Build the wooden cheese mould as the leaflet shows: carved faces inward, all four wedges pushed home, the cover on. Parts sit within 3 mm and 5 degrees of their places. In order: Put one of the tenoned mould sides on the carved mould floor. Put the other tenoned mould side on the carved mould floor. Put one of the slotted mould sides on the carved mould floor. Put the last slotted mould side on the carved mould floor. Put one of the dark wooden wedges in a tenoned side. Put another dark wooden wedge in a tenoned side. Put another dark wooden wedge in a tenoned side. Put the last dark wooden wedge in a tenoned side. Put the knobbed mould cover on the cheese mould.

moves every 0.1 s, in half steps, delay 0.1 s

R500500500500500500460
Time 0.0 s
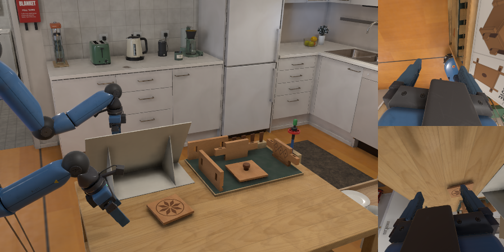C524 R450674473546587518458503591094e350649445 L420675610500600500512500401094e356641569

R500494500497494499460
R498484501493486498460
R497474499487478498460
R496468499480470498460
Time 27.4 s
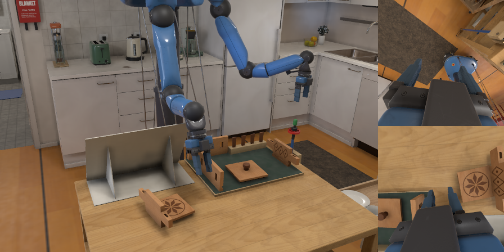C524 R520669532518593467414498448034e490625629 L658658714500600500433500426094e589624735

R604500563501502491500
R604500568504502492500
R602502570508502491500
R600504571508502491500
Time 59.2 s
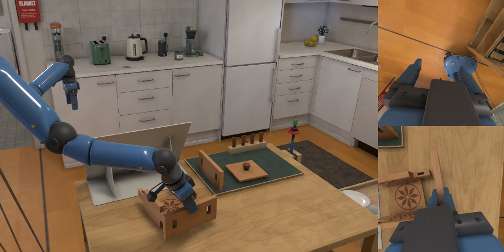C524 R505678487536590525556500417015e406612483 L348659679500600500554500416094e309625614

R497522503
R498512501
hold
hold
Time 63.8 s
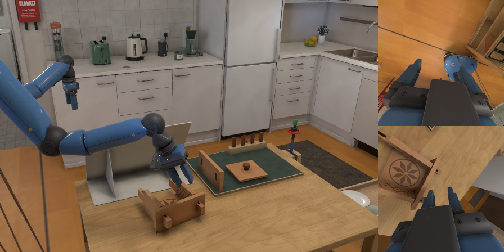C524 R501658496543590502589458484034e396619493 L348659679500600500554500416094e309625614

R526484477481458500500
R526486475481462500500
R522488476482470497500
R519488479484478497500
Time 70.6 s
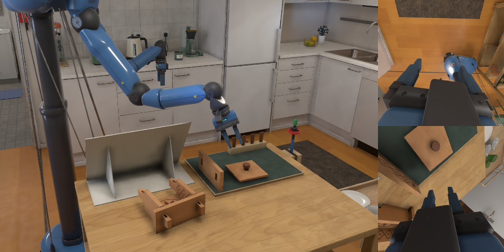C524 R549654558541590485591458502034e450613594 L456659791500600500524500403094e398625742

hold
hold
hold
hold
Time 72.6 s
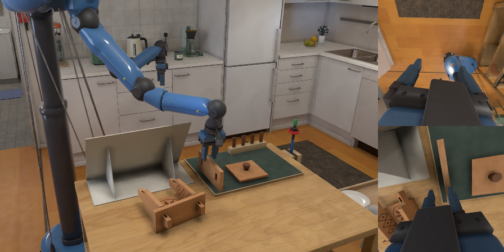C524 R522671563491598519592500540034e456605585 L456659791500600500524500403094e398625742

hold
R507506508
R514514517
R516520522
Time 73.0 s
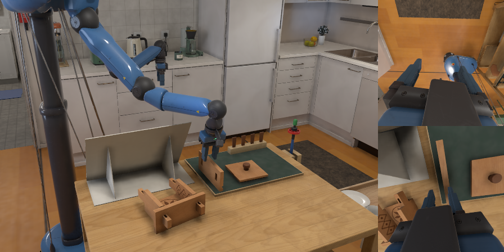C524 R523672564491598519592500540034e456604586 L456658791500600500524500403094e398625742

R511526522
R505528517
R499530511
R496526508
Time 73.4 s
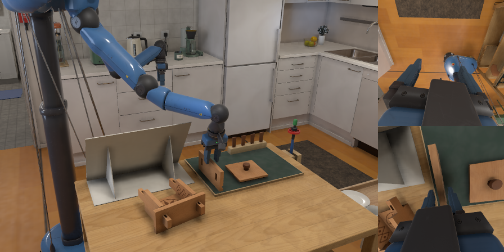C524 R525678568491598519592500540034e459603587 L456659791500600500524500403094e398625742

R496520506
R497512503
hold
hold
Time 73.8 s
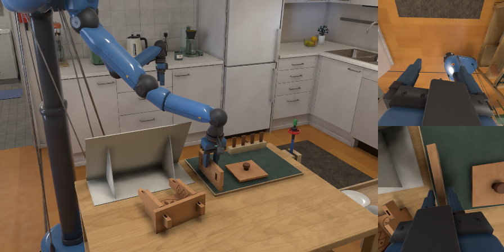C524 R525682569491598519592500540034e459603587 L456659791500600500524500403094e398625742

hold
R500498500500500500466
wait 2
R500500500
hold
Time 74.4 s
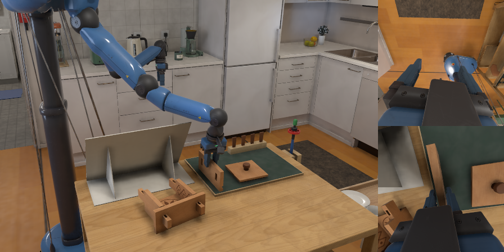C524 R525682569491598519592500540020e459603587 L456659791500600500524500403094e398625742

hold
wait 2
R500482500500502500500
R500462500500508500500
R503450501500520500500
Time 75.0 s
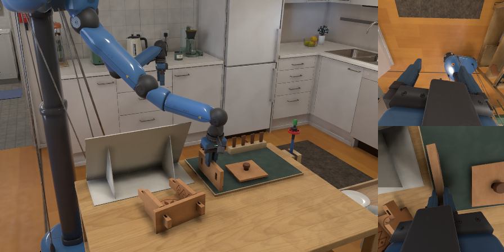C524 R525681569491598519592500539016e458603588 L456659791500600500524500403094e398625742

R504446501500534500500
R509442501500544500500
R511444503500550500500
R513446500500554500500
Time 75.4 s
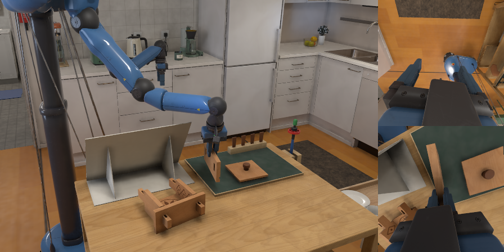C524 R526669569497598520599500516016e455607589 L456659791500600500524500403094e398625742

R512450498502554499500
R510450497502552499500
R508448493500552500500
R505448490500550500500
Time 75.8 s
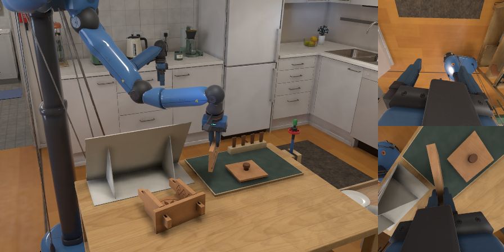C524 R529657569506598520597500475016e453609589 L456659791500600500524500403094e398625742

R502452487501544502500
R500456485500536500500
R500460487500530500500
R499470490500522500500
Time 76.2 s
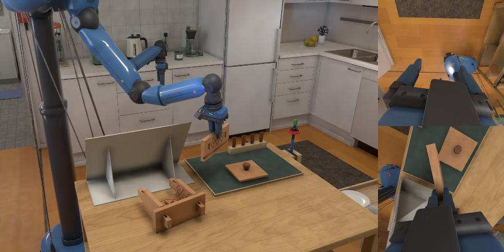C524 R530647566512598517583500444016e452609588 L456659791500600500524500403094e398625742

R498476492500514500500
R499486496
R499494498
hold
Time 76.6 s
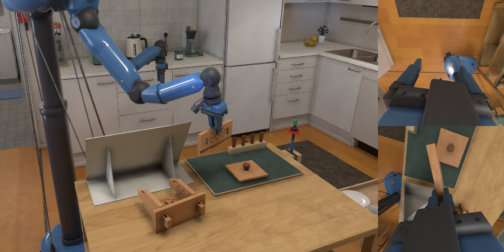C524 R529642565514598515575500434016e452609588 L456659791500600500524500403094e398625742

hold
hold
B494499498
B484499495
B473498492
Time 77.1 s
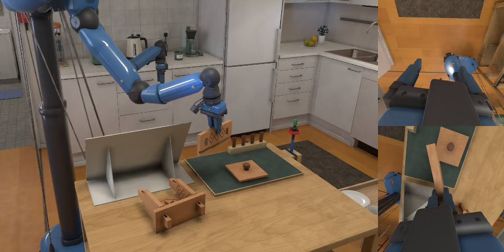C524 R528642564513598515575500434016e451609587 L456659790500600500524500403094e397625742

B463497489
B453496486
B446495484
B441495482
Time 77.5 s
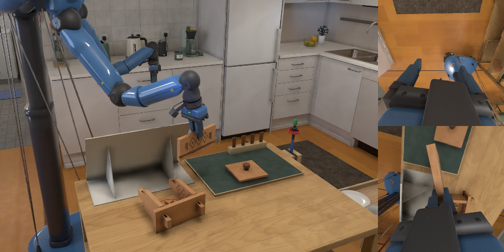C524 R507642552514598515573500431016e434609579 L443659781500600500520500402094e385625736

B438495481
B436495481
B437495481
B440496481
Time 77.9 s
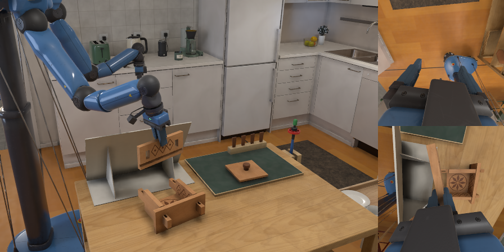C524 R473642534515598514569500427016e403609567 L423659767500600500514500401094e363625726

B444496483
B450496485
B458496487
B467497490
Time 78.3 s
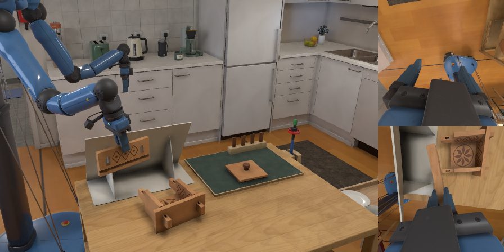C524 R442641522516598513565500424016e373609557 L404658757500600500509500400094e342625718

B478498493
B489499496
B497498500
B500494503
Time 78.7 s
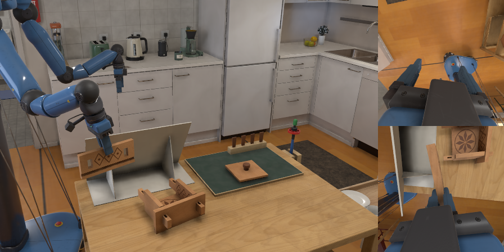C524 R432641517517598513563500423016e361609553 L398658753501600500508500400094e333625715

B500488505
B499482507
B498477509
B497471511
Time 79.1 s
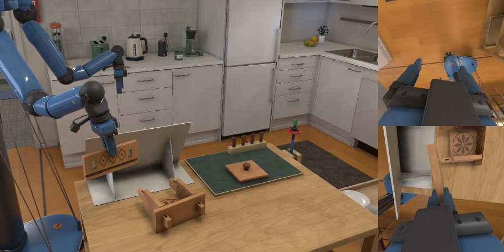C524 R436642515516598513565500424016e362609549 L398659750500600500509500400094e333625711

B497466513
B498462515
B498459516
B497455518
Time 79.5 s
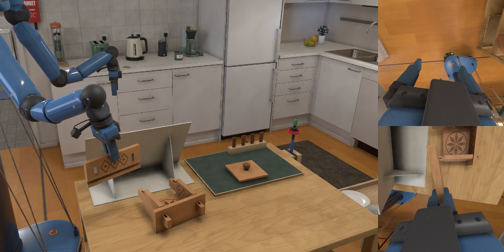C524 R441642505515598514568500427016e366609538 L392658738500600500514500401094e330625698

B497451519
B497448520
B497446521
B497444522
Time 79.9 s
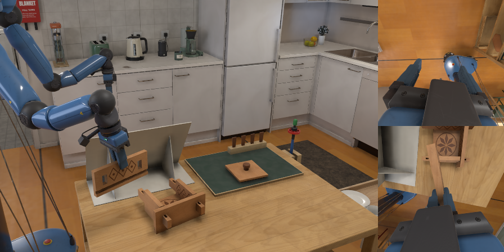C524 R449642492514598515572500431016e373609521 L387659722500600500520500402094e327625679

B497444522
B496444522
B496444522
B497445522
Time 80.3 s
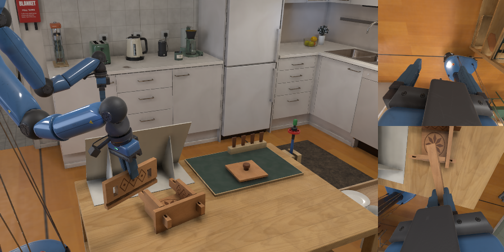C524 R460642478513598516577500436016e381609502 L382659703500600500526500404094e325625656

B497446521
B497448520
B497451519
B497455518
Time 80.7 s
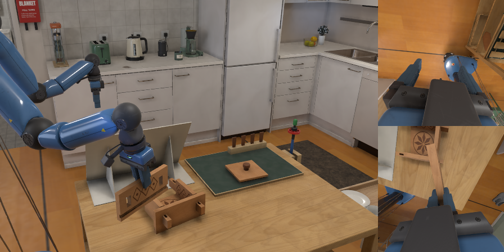C524 R471642466512598517581500441016e391609484 L378658685500600500532500405094e325625634

B497458516
B498463515
B498467513
B498472511
